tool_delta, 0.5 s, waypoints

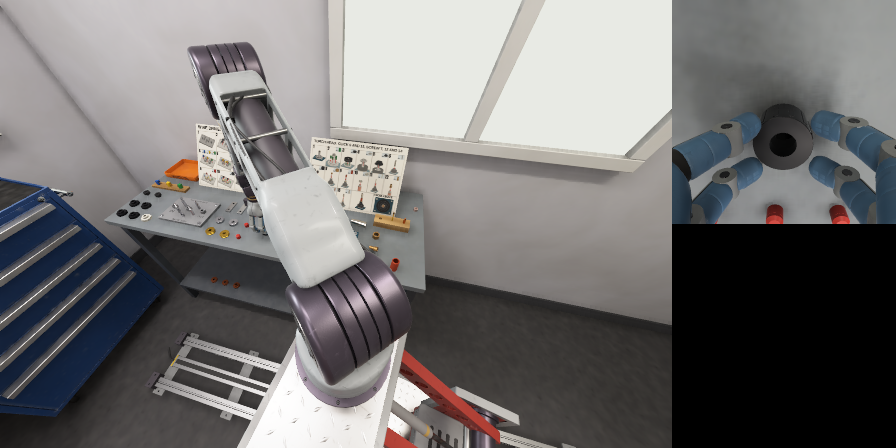R -295 677 637, 0 100 0, -21 0 -98, 34, tips 18 -23 147, 18 27 146, -18 26 146, -18 -24 146. Base. Camera 1518, 0 72 69, 100 0 0

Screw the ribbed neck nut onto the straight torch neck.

R500500505500500501483t500510498i500489498m500489498r500513497 B500500500
